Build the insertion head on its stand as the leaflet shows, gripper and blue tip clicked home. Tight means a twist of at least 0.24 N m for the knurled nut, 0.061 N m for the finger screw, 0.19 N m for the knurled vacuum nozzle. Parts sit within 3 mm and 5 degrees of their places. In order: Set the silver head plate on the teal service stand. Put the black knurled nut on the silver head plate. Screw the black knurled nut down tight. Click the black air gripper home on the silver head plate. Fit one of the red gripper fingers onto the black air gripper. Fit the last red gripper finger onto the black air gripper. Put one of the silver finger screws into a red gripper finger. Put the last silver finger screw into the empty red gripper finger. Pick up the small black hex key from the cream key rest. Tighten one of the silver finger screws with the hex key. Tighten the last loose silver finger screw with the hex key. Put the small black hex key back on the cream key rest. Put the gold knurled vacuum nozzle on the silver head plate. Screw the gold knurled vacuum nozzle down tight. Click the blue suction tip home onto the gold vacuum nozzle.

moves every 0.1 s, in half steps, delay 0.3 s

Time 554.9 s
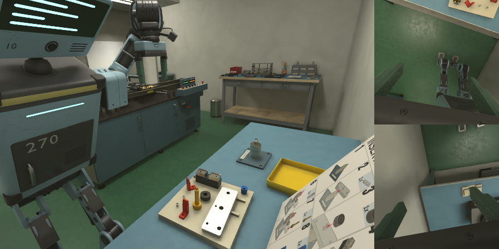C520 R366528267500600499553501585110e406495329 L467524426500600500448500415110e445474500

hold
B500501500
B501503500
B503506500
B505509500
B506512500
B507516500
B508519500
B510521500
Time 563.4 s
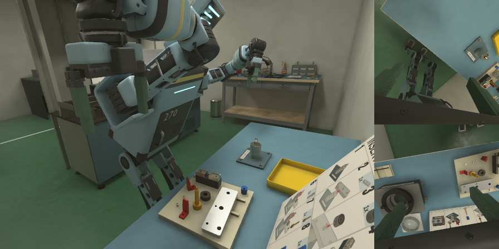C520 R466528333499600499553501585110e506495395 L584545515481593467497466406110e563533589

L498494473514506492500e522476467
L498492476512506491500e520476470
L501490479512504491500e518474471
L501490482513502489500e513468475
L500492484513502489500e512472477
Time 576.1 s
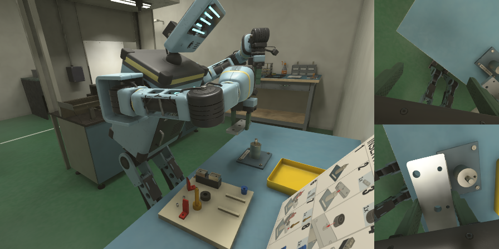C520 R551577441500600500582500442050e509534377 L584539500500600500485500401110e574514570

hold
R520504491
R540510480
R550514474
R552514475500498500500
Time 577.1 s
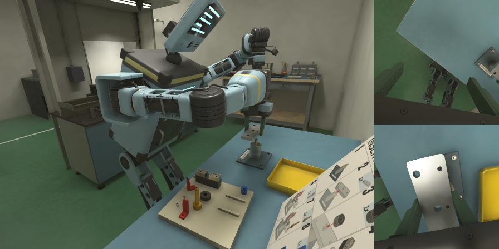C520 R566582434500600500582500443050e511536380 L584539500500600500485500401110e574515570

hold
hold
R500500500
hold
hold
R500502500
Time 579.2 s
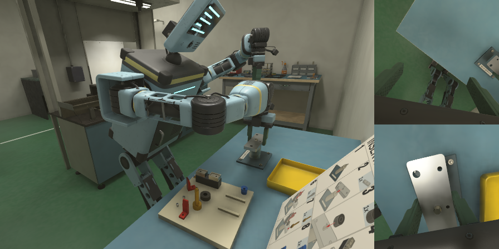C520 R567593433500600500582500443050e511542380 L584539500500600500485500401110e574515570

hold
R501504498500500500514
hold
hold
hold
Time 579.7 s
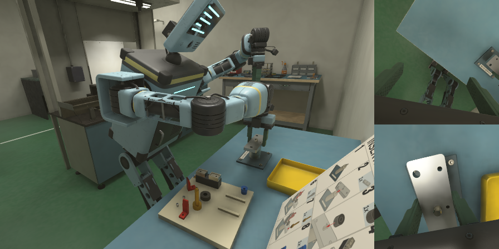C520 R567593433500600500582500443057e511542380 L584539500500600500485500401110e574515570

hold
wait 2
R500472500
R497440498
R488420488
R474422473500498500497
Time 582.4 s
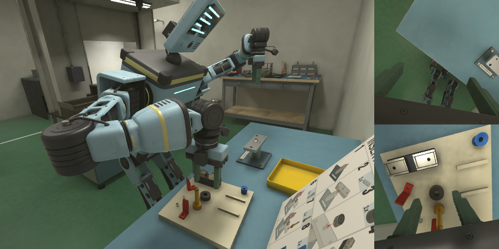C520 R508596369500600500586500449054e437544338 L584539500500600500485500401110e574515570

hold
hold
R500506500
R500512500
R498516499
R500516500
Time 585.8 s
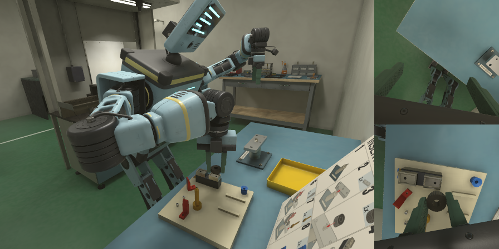C520 R521586383499600500600501502032e457542340 L584539500500600500485500401110e574515570

R570474577500414500500
R571472576501412498500
R571472576501412498500
R568472576501414498500e581476563
R570472577501414498500e575454569
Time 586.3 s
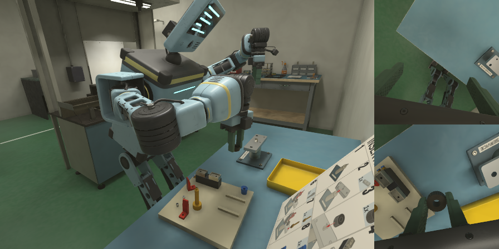C520 R540579404499600500566500575032e485538352 L584539500500600500485500401110e574514570

R570474577501412498500e567458571
R568480574501416498500e562476575
R556506562501428498500
R544532547501444498500
R524550526501468498500
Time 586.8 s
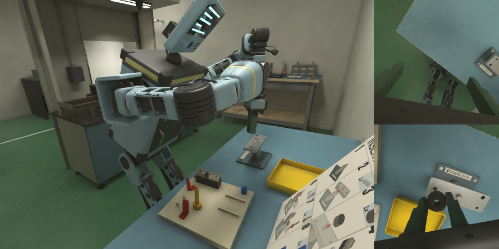C520 R559572425499600500490500599032e505530371 L584539500500600500485500401110e574515570

R508550510500488500500
R502532501
hold
hold
R500506500501500498500
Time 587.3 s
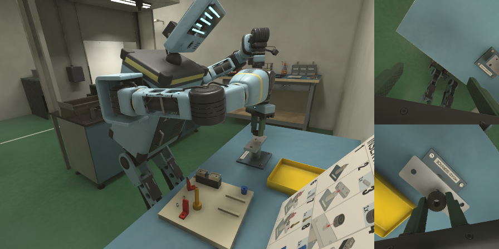C520 R566582432499600500463500593032e511535378 L584539500500600500485500401110e574515570

R500512500
R501512498
R501510498
R500510500
R499508502
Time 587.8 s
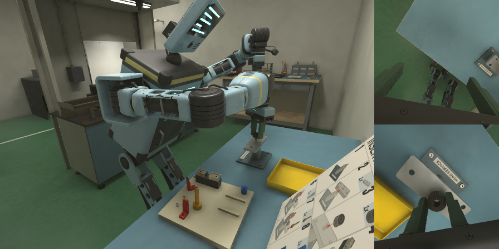C520 R566584432500600500463500593032e510536378 L584539500500600500485500401110e574515570

R500508500
R500508500
R501504498
hold
hold
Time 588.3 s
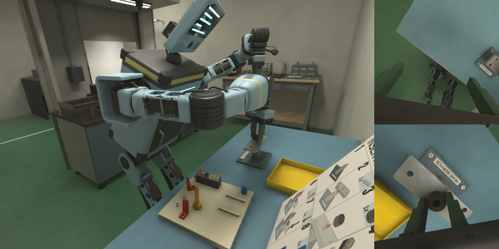C520 R566586432500600500463500593032e510537378 L584539500500600500485500401110e574515570

R501502498498528499500
R501502498498560499500
R501502498499584502500
R501502498499602502500
R501502498497610501500
R501502498497610501500
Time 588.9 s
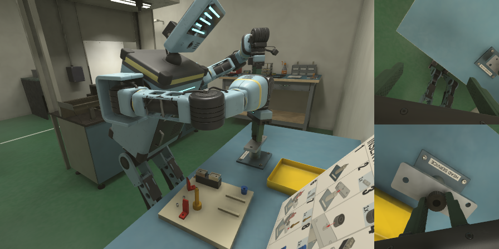C520 R566586432500600500501500600032e510537378 L584539500500600500485500401110e574515570

R501502498499610502500
R501502498500610500500
R501502498497610501500
R501502498497612501500
R501502498499612502500
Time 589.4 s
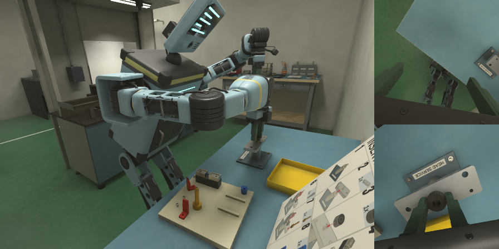C520 R566586432500600500587500549032e510538378 L584539500500600500485500401110e574515570

R501502498499612502500
R501502498499610502500
R501502498499610502500
R501502498499610502500
R501502498499612502500
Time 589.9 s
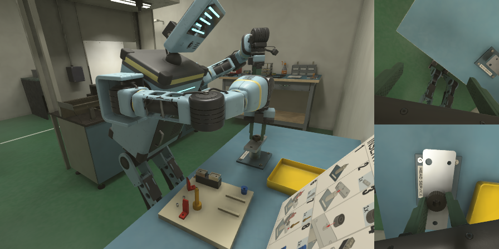C520 R566587432500600500586500449032e510538378 L584539500500600500485500401110e574515570

R501502498499612502500
R501502498499610502500
R501502498499610502500
R501502498497612501500
R501502498497612501500
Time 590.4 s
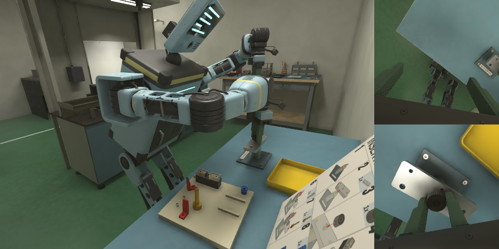C520 R566587432500600501498501400032e510539378 L584539500500600500485500401110e574515570

R501502498499610502500
R501502498499610502500
R501502498497612501500e500494500
R501502498497612501500
R501502498499606502500
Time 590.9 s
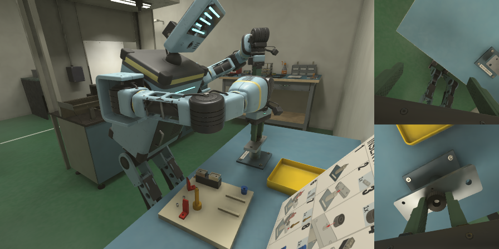C520 R566587432500600501412500452032e510540378 L584539500500600500485500401110e574515570

R501502498499584502500
R501502498499558502500
R501502498499532502500
hold
hold
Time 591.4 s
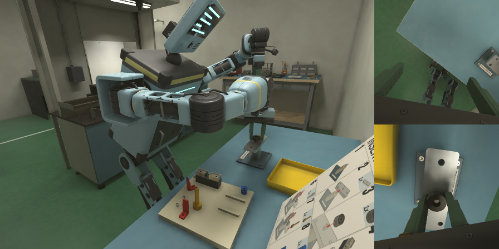C520 R566587432501600500406500534032e510539378 L584539500500600500485500401110e574515570

R501502498500500500510
hold
hold
hold
R499498502500494500500
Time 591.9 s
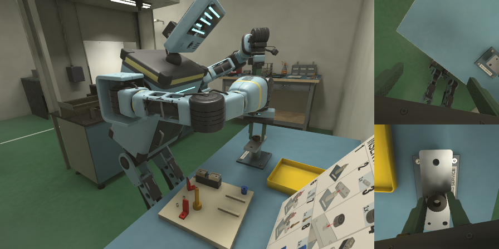C520 R566587432501600500408501539042e510539378 L584539500500600500485500401110e574515570

R500498500500470500500
R500500500500442500500
R500500500500418500500
R500500500502400501500
R500500500502390501500
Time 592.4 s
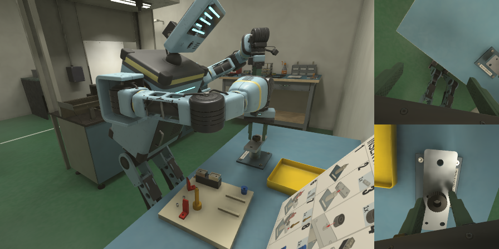C520 R566587432500600500402500517042e510539378 L584539500500600500485500401110e574515570

R500500500501388498500
R500500500501390498500
R500500500501390498500
R500500500500388500500
R500500500500388500500
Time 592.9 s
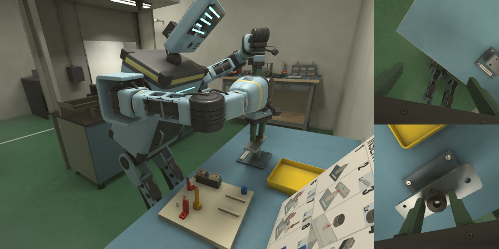C520 R566587432500600500433500426042e510539378 L584539500500600500485500401110e574515570

R500500500501390498500
R500500500501390498500
R500500500500390500500
R500500500500388500500
R500500500501390498500
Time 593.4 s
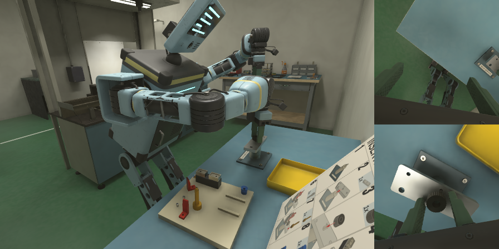C520 R566587432500600500531500405042e510539378 L584539500500600500485500401110e574515570

R500500500501390498500
R500500500500388500500
R500500500500390500500
R500500500500390500500
R500500500500390500500
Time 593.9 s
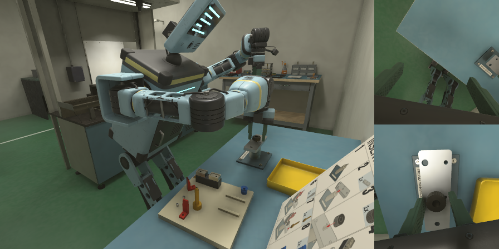C520 R566587432500600500598500480042e510538378 L584539500500600500485500401110e574515570

R500500500502388501500
R500500500502388501500
R500500500501390498500
R500500500501390498500
R501500498500390500500
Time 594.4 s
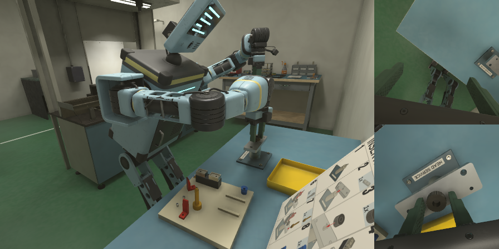C520 R566587432500600500566500575042e510538378 L584539500500600500485500401110e574515570

R500500500500392500500
R500500500500414500500
R500500500500442500495
R500500500500470500500
hold
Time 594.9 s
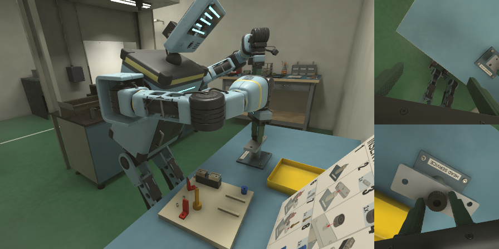C520 R566587432500600500475500597042e510538378 L584539500500600500485500401110e574515570

hold
hold
hold
R500500500500500500495
hold
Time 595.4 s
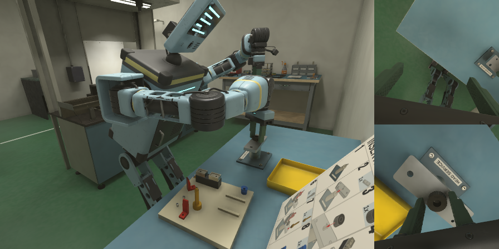C520 R566587432500600500462500593037e510538378 L584539500500600500485500401110e574515570

R501500498500500500495
hold
R501500498500504500495
R501500498500528500500
R501500498500556500500
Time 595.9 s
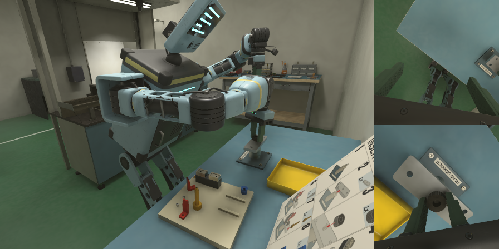C520 R566587432500600500462500592032e510538378 L584539500500600500485500401110e574515570

R501500498500584500500
R501500498500602500500e500494500
R501500498500610500500
R501500498499612502500
R501500498499612502500
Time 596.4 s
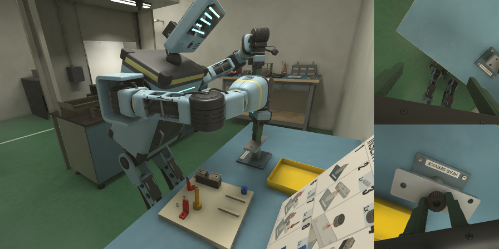C520 R566587432500600500520500598032e510538378 L584539500500600500485500401110e574515570

R501500498499612502500
R501500498497612501500
R501500498497612501500
R501500498499614502500
R501500498499614502500
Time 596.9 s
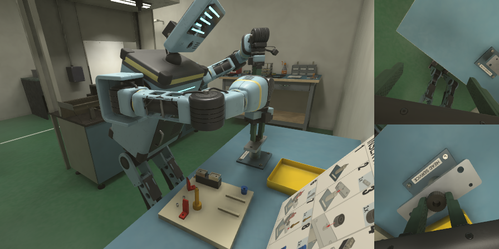C520 R566587432500600500595500531032e510538378 L584539500500600500485500401110e574515570

R501500498499612502500
R501500498499612502500
R501500498499612502500
R501500498499612502500
R501500498500612500500
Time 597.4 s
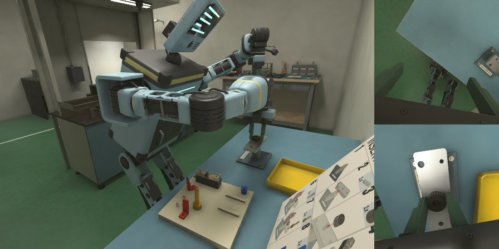C520 R566587432500600500574500432032e510538378 L584539500500600500485500401110e574515570

R501500498500612500500
R501500498499610502500
R501500498499612502500
R501500498499612502500
R501500498499612502500
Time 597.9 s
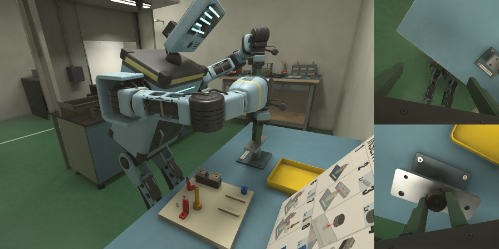C520 R566587432500600500478500402032e510539378 L584539500500600500485500401110e574515570

R501500498499612502500
R501500498497612501500
R501500498499612502500
R501500498499608502500
R501500498499586502500
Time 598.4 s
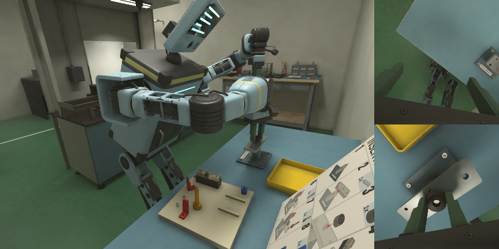C520 R566587432501600500404501471032e510540378 L584539500500600500485500401110e574515570

R501500498499560502500
R501500498499532502500
hold
hold
R501500498500500500510
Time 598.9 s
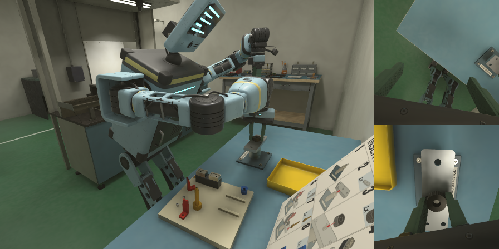C520 R566587432501600500407500538032e510540378 L584539500500600500485500401110e574515570

hold
hold
hold
R500500500500494500500
R500500500500472500500
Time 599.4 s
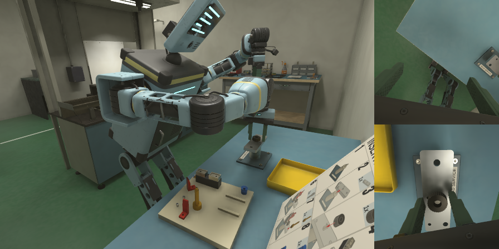C520 R566587432501600500408501539042e510540378 L584539500500600500485500401110e574515570

R500500500500444500500
R500500500500418500500
R500500500500400500500
R500500500500390500500
R500500500500388500500
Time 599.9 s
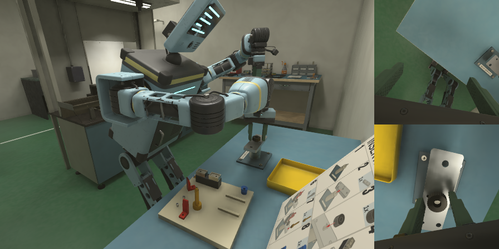C520 R566587432500600500400500500042e510540378 L584539500500600500485500401110e574515570

R500500500501390498500
R500500500503390499500
R500500500500388500500
R500500500500388500500
R500500500501390498500
